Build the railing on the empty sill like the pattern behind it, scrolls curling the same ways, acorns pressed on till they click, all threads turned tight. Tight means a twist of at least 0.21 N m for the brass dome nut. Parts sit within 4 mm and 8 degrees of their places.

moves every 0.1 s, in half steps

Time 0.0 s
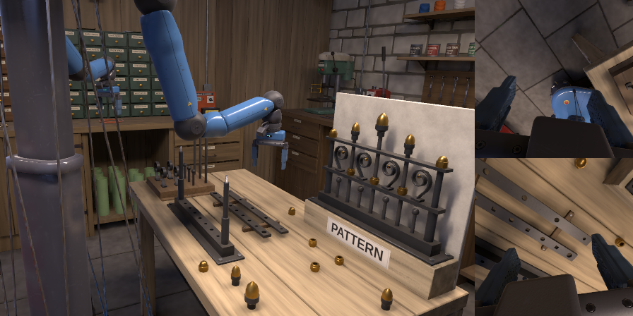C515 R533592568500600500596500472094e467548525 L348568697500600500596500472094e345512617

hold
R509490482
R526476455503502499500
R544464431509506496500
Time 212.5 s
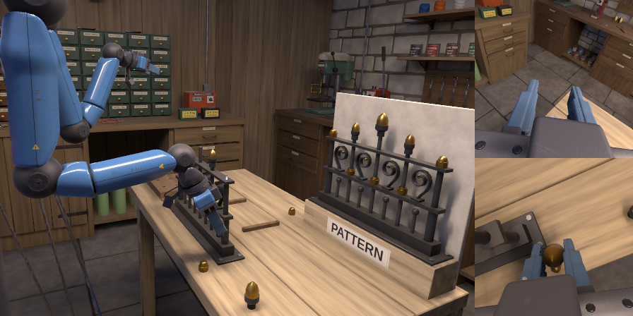C515 R492611484545588512527499404026e395564439 L413514651545529585588500453040e364561560

R447422574502476496500
R447422574502472496500
R446422575502470496500
R447422578502468496500
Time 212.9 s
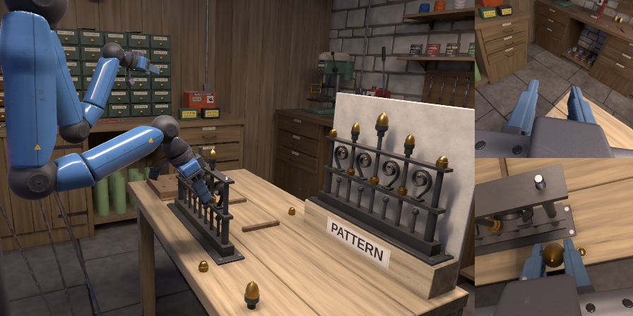C515 R480594499545587521545499411026e395564437 L413514651545529585588500453040e364561560

R448426583501466498500
R451430587501466503500
R458436595500468504500
R466442602498468504500
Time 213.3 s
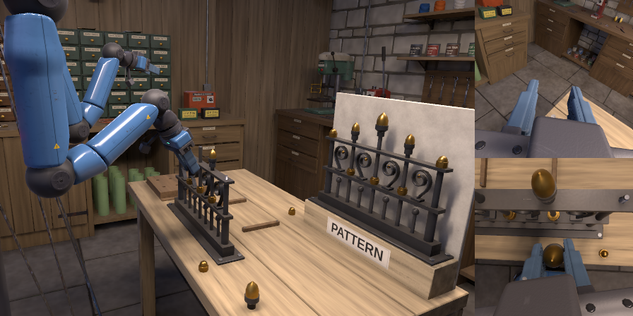C515 R469579518538587531565499424026e403565444 L413514651545529585588500453040e364561560

R474450608495470504500
R479458611495474504500
R484464614497476505500
R488468616497478505500
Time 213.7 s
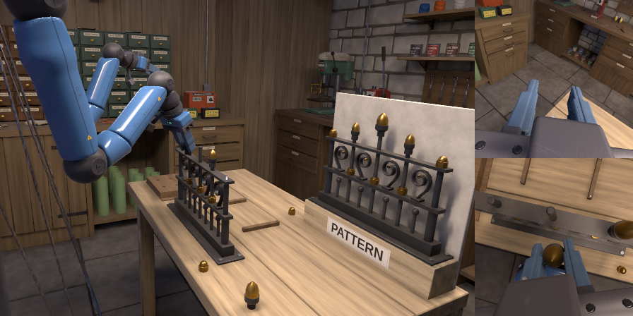C515 R464571538530589535578499437026e414562463 L413514651545529585588500453040e364561560

R490474615498484504500
R495480611499490502500
R497490594499494502500
R499502574
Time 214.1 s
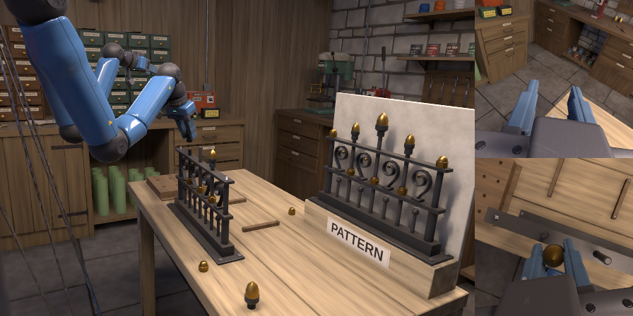C515 R462566565523591535584499446026e420554482 L413514651545529585588500453040e364561560

R500518543
R501528512
R501522498
hold
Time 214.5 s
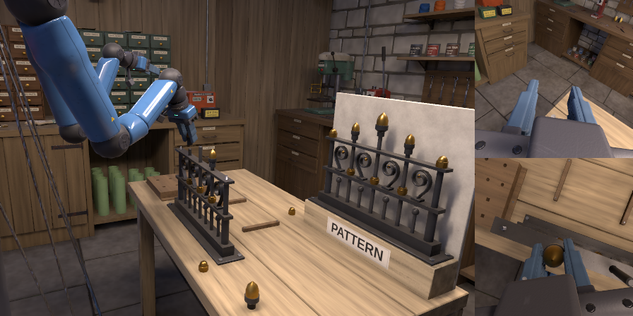C515 R462570571523591536584500446026e420553484 L413514651545529585588500453040e364561560

hold
hold
R500500500
R500504500
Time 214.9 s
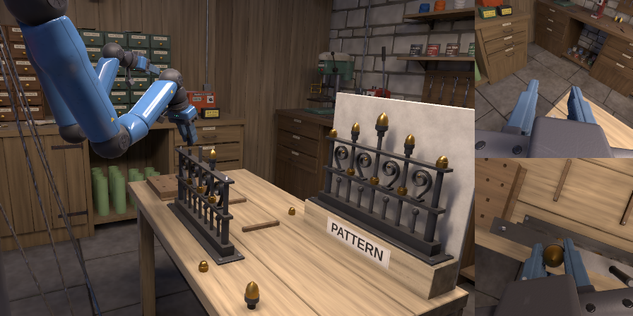C515 R462571571523591536584500446026e420553484 L413514651545529585588500453040e364561560

R499508497
R499510497
R499510497
R498510499
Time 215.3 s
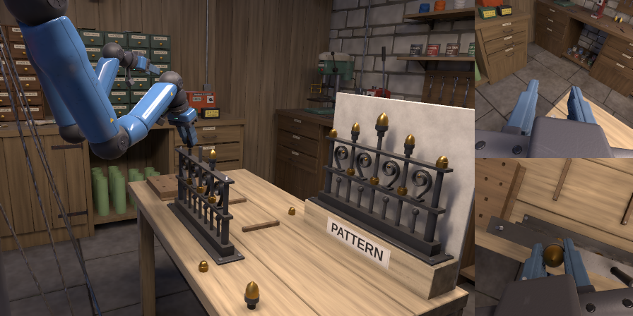C515 R462573571523591536584500446026e419553483 L413514651545529585588500453040e364561560

R498510499
R498510499
R500510500
R500510500
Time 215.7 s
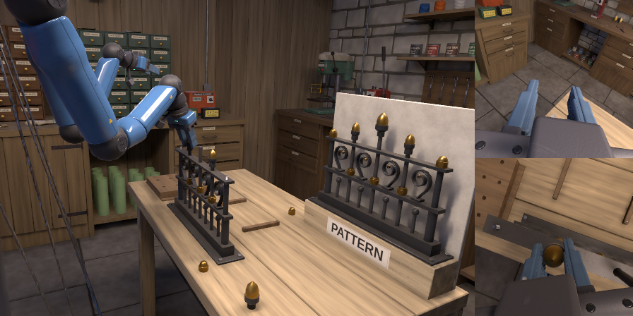C515 R462575571523591536584500446026e419554482 L413514651545529585588500453040e364561560

R501508498
R501508498
R498510499
R498514499
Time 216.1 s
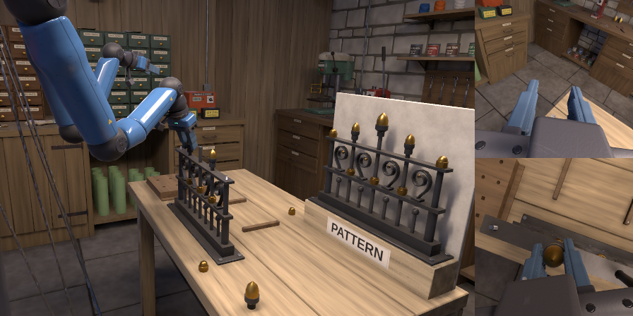C515 R462577571523590536584500446026e419554482 L413514651545529585588500453040e364561560

R498518499
R501524498
R501528498
R499532497
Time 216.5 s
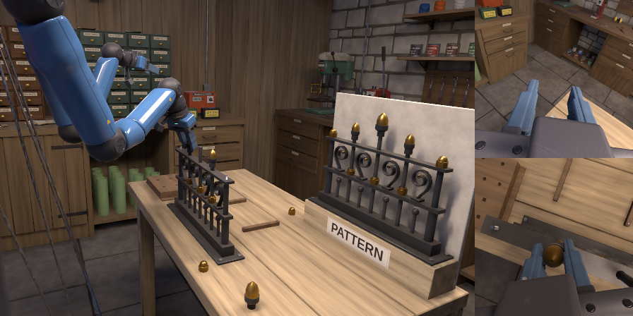C515 R462577571524590538584500446026e419554481 L413514650545529585588500453040e364561560

R499538497
R501542498
R504502502499500502500
R503502499496500503500
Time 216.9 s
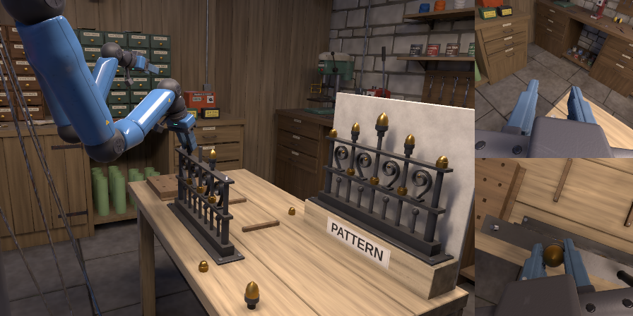C515 R461577571525589538584500446026e418555481 L412514650545529585588500453040e364562559

hold
hold
hold
hold
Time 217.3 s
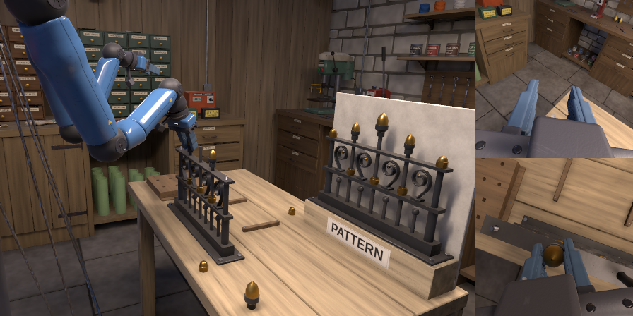C515 R462577571524590537584500446026e419555481 L413514651545529585588500453040e364561560

R499502497497500501538
R499502497495500502500
hold
hold
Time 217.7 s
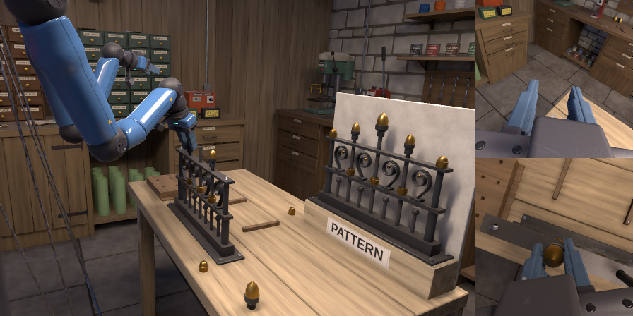C515 R462577571523590536584500446026e419554482 L413514651545529585588500453040e364561560

hold
R498498499500500500500
hold
hold
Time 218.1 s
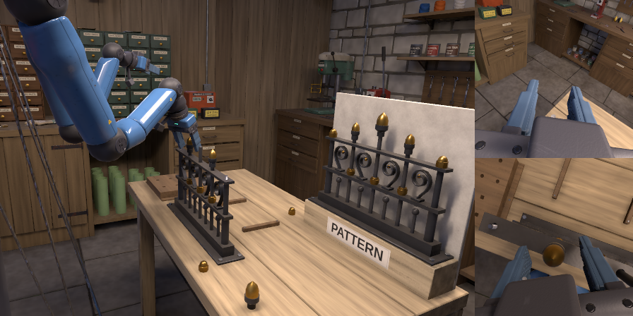C515 R462577571523591536584500446064e419554482 L413514651545529585588500453040e364561560

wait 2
R500496500
R500474500
R501452498
R500444487
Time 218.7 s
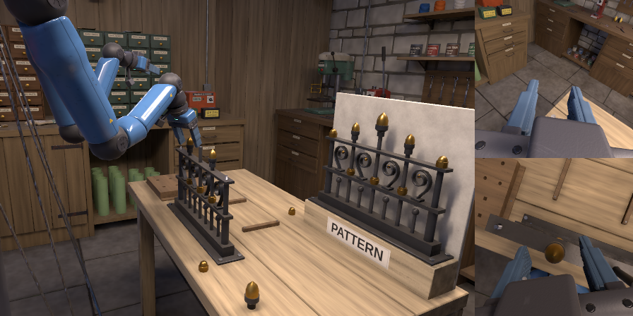C515 R462572571523590536584500446064e419553483 L413514651545529585588500453040e364561560

R500450470
R501456439503502499500
R503460411507506499500
R505470394511510497500
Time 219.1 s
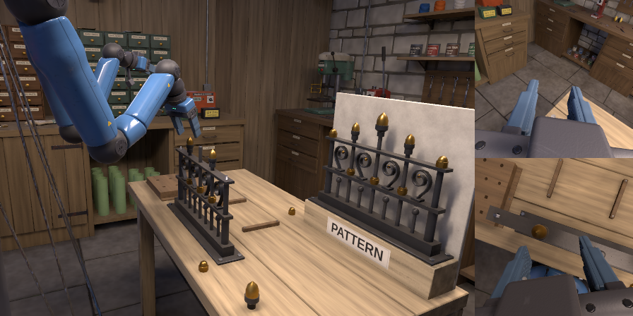C515 R462563561524590537584500445064e419556478 L413514651545529584588500453040e364561560

R509482387512516495500
R516498386513524493500
R522514387514534491500
R528530393513538489500
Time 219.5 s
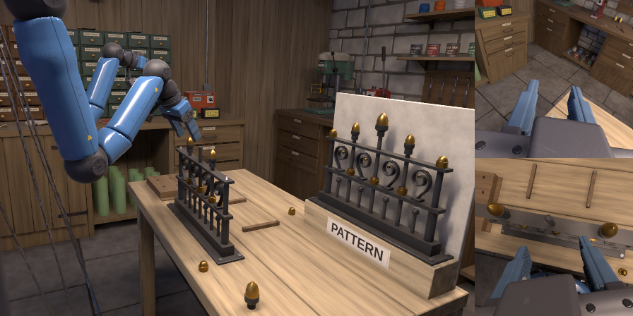C515 R466561534535584541572503431064e412563458 L413514651545529584588500453040e364561560

R534544398511540488500
R540552401507540490500
R541556402505538491500
R542558405504534493500
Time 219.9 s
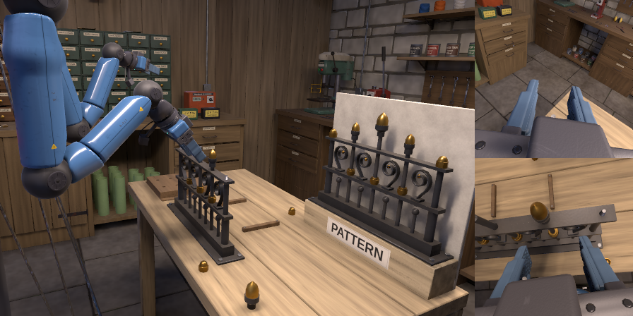C515 R475572512553578534549504413064e398564439 L413514651545529585588500453040e364561560

R542558405500532496500
R545558404498530499500
R545558404497530501500
R542558405496526503500
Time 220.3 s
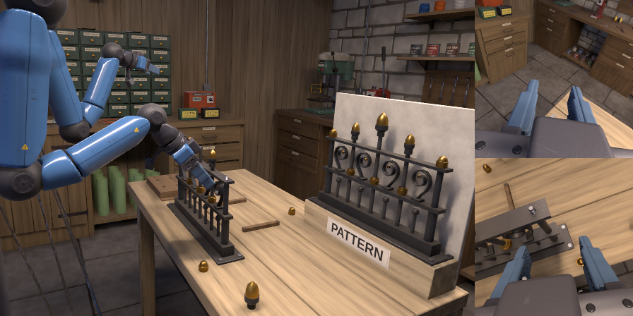C515 R485584491560577521528504404064e388563433 L413514651545529585588500453040e364561560

R542560405495524504500
R544558406495522504500
R544558406494522506500
R544558406494520506500
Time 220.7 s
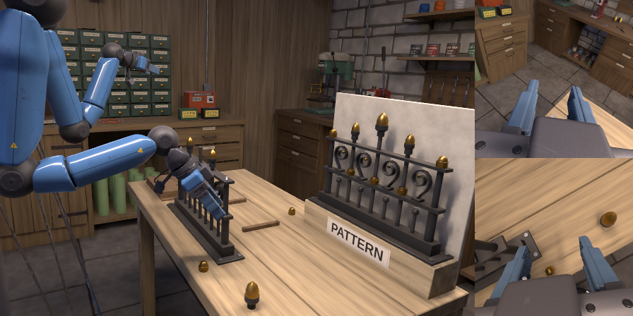C515 R494597470559580508511502401064e386563437 L413514651545529584588500453040e364561560

R544558406495518504500
R544560406497518505500 L500500500
R542560409497516505500
R536558424498512504500
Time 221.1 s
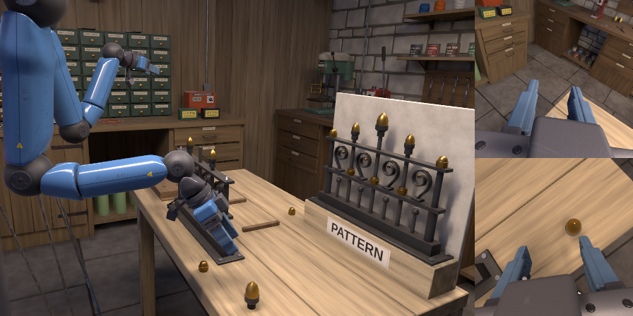C515 R504610450557582499498500400064e391564442 L413514651545529584588500453040e364561560

R529552441
R516546466
R505538487
R501522498
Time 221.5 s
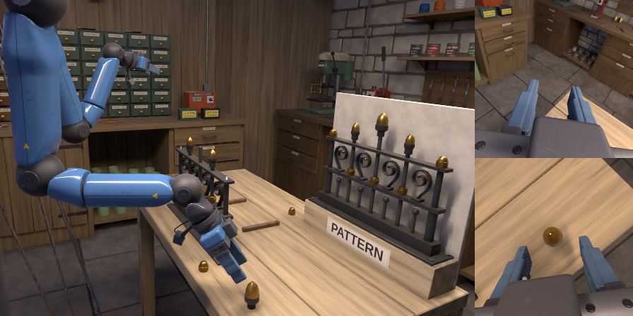C515 R508621441556583497496499400064e395564443 L413514651545529585588500453040e364561560

hold
R502500501
hold
R502502501
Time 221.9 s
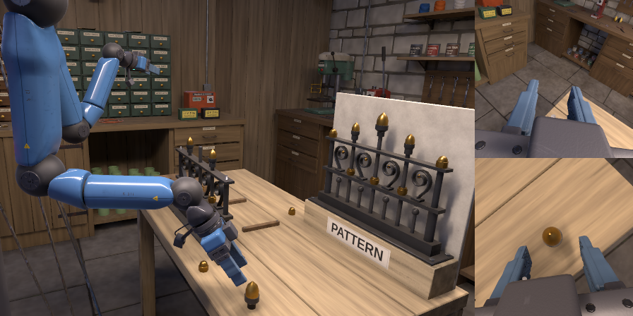C515 R508622441556583497496499400064e395564443 L413514651545529585588500453040e364561560

R507514504
R514530508
R518542505
R520548501
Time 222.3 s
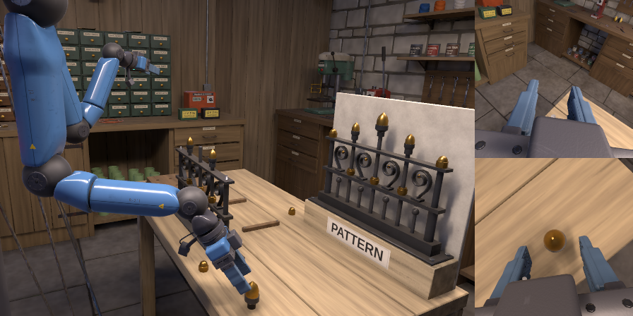C515 R511629442556583497496499400064e399565443 L413514651545529585588500453040e364561560

R520548497
R518546496
R515536497
R512528499
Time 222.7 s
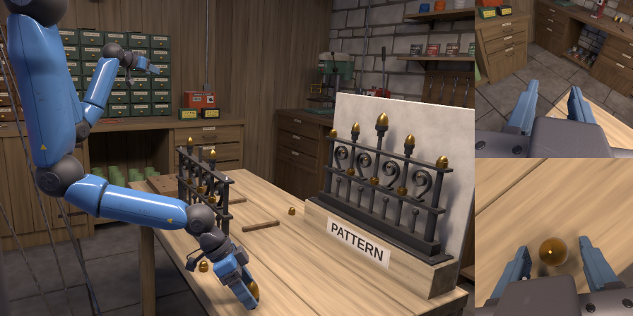C515 R515638442556583497496499400064e405565443 L413514651545529585588500453040e364561560

R506514501
R502504501
hold
hold
R498498499500502500460
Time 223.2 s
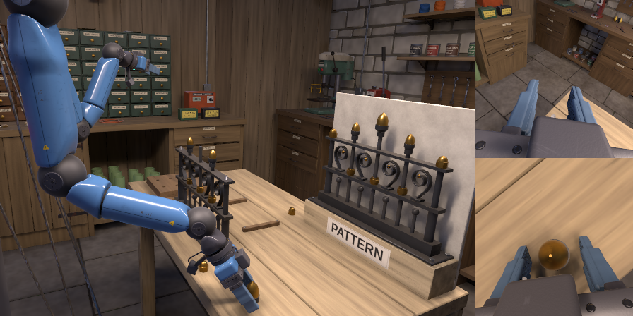C515 R516640442556583497496499400064e407564443 L413514651545529585588500453040e364561560

R500500500500502500460
R500500500500500500460
hold
R500498500500500500460
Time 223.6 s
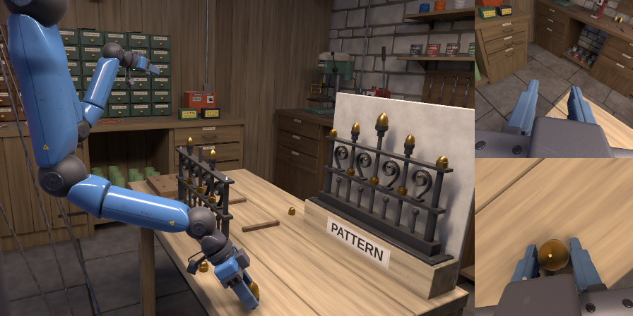C515 R515640442556583497495499400036e407564443 L413514651545529585588500453040e364561560

R500500500500500500460
hold
hold
R500496500
R497476505
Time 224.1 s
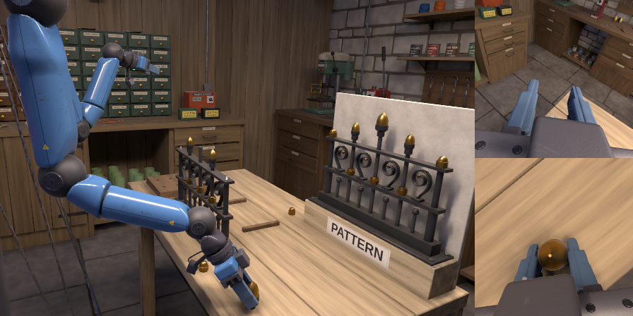C515 R515639442556583497496499400035e407565443 L413514651545529585588500453040e364561560

R495448513
R484426534500498500500
R472416556500496500500
R465412570500488500500
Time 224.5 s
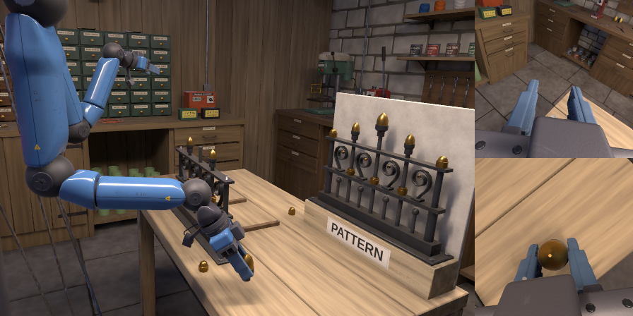C515 R511623451556583498498499400035e400565443 L413514651545529585588500453040e364561560

R461412577503478499500
R460412578504470500500
R458412578504466502500
R458412575502462501500
